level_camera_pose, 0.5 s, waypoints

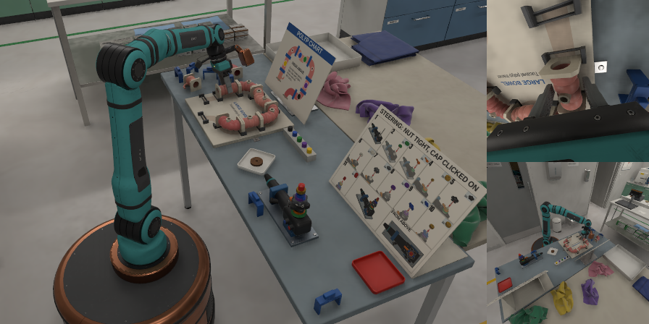R -71 950 1653, 25 95 -17, -37 26 89, 53. Base. Camera 1848, 0 63 78, 100 0 0
R482738663525595483463526589053 B500500500

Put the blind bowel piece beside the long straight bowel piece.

R480730664526595483462526589053 B500501500
